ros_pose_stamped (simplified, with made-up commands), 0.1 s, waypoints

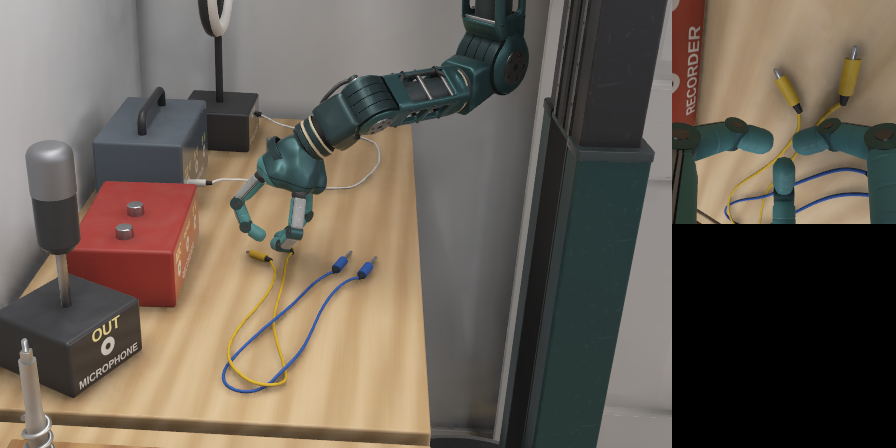R 364 169 39, 27 16 -95, -96 16 -24, 19, tips 0 -19 135, 15 8 135, -15 9 135. Base. Camera 297 1337 649, -2 -90 -44, -100 1 3
pose: {position: {x: 0.3638, y: 0.1693, z: 0.0390}, orientation: {x: -0.647, y: 0.746, z: -0.026, w: 0.155}}
gripper: {position: 0.0186}
thumb: {thumb_x: 0.0000, thumb_y: -0.0186, thumb_z: 0.1353}
index: {index_x: 0.0146, index_y: 0.0085, index_z: 0.1348}
middle: {middle_x: -0.0149, middle_y: 0.0086, middle_z: 0.1347}
base: {forward: 0.0000, left: 0.0000, turn_left: 0.000}

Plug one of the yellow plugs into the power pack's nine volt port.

pose: {position: {x: 0.3656, y: 0.1723, z: 0.0421}, orientation: {x: -0.563, y: 0.808, z: -0.014, w: 0.175}}
gripper: {position: 0.0182}
thumb: {thumb_x: 0.0000, thumb_y: -0.0184, thumb_z: 0.1360}
index: {index_x: 0.0146, index_y: 0.0084, index_z: 0.1358}
middle: {middle_x: -0.0155, middle_y: 0.0095, middle_z: 0.1357}
base: {forward: -0.0002, left: 0.0000, turn_left: 0.000}
